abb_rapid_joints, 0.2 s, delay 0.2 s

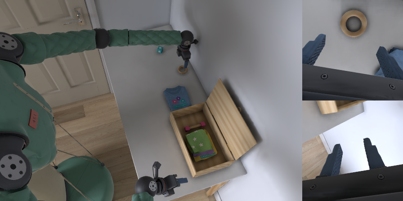R joints 36 72 -68 131 8 -59 -10, 642 -345 1027, 77 1 -64, 64 0 77, 40. L joints 51 32 -47 57 52 -86 14, 953 413 889, 0 1 -100, 1 -100 -1, 95. Torso joints 891. Base. Camera 451 -537 2155, 14 49 -86, 96 -29 -1
T_ROB_R: MoveAbsJ [36.5,72.1,-68.5,131.3,7.5,-58.6,-10.3], vmax, fine, tool0;
T_ROB_R: g_MoveTo 40.4;
T_ROB_L: MoveAbsJ [50.6,31.6,-47.4,56.9,52.2,-85.9,14.2], vmax, fine, tool0;
T_ROB_L: g_MoveTo 95.1;
Set_torso [890.6];
Set_base [0.0,0.0,0.0];

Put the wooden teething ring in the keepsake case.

T_ROB_L: MoveAbsJ [50.8,30.6,-47.5,54.6,51.8,-84.8,13.2], vmax, fine, tool0;
T_ROB_L: g_MoveTo 92.1;
